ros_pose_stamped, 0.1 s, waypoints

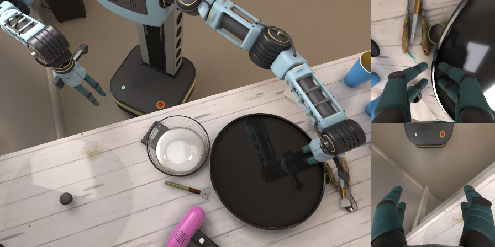R 436 36 85, 0 0 -100, 0 100 0, 112, tips 19 -66 131, 19 66 131, -19 66 131, -19 -66 131. L 276 788 56, -19 22 -96, 63 -72 -29, 19, tips 19 17 131, 19 -18 131, -19 -18 131, -19 18 131. Camera 649 479 812, -33 -13 -93, -45 89 4
right_pose: {position: {x: 0.4357, y: 0.0365, z: 0.0850}, orientation: {x: 0.000, y: -1.000, z: 0.001, w: 0.001}}
right_gripper: {position: 0.1117}
right_thumb: {thumb_x: 0.0186, thumb_y: -0.0658, thumb_z: 0.1312}
right_index: {index_x: 0.0186, index_y: 0.0657, index_z: 0.1312}
right_middle: {middle_x: -0.0186, middle_y: 0.0657, middle_z: 0.1312}
right_ring: {ring_x: -0.0186, ring_y: -0.0657, ring_z: 0.1312}
left_pose: {position: {x: 0.2756, y: 0.7879, z: 0.0559}, orientation: {x: -0.926, y: -0.347, z: 0.052, w: 0.139}}
left_gripper: {position: 0.0188}
left_thumb: {thumb_x: 0.0187, thumb_y: 0.0173, thumb_z: 0.1311}
left_index: {index_x: 0.0186, index_y: -0.0178, index_z: 0.1309}
left_middle: {middle_x: -0.0186, middle_y: -0.0180, middle_z: 0.1308}
left_ring: {ring_x: -0.0186, ring_y: 0.0179, ring_z: 0.1309}

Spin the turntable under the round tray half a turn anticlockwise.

right_pose: {position: {x: 0.4356, y: 0.0362, z: 0.0853}, orientation: {x: 0.000, y: -1.000, z: 0.001, w: 0.001}}
left_pose: {position: {x: 0.2755, y: 0.7878, z: 0.0558}, orientation: {x: -0.926, y: -0.347, z: 0.052, w: 0.138}}
left_gripper: {position: 0.0187}
left_index: {index_x: 0.0186, index_y: -0.0177, index_z: 0.1309}
left_middle: {middle_x: -0.0186, middle_y: -0.0178, middle_z: 0.1312}
left_ring: {ring_x: -0.0186, ring_y: 0.0184, ring_z: 0.1313}
